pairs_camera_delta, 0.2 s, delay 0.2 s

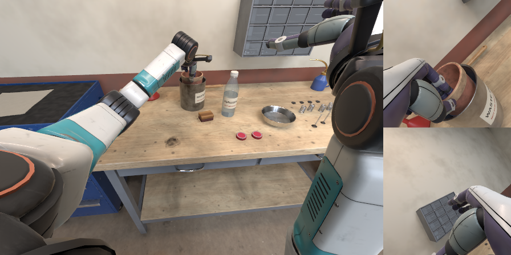R 192 -177 267, -32 -50 80, 84 -55 -1, 93, tips 15 -10 122, 21 103 119, 4 105 123, -13 105 119, -28 102 98. L 3 -235 742, 1 63 77, -9 77 -63, 0, tips 15 -38 121, 23 -53 121, 6 -52 122, -8 -29 64, -17 -32 56. Camera 454, 0 -78 -63

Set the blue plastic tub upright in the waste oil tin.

R: position x=+0 y=+0 z=+0 | L: position x=+0 y=+9 z=+7 rotation rx=+0.1 ry=+0.0 rz=+0.0 thumb thumb_x=+4 thumb_y=-24 thumb_z=-12 index index_x=-2 index_y=+9 index_z=-3 middle middle_x=-2 middle_y=+14 middle_z=-8 ring ring_x=+0 ring_y=+0 ring_z=-2 little little_x=+1 little_y=+0 little_z=+1
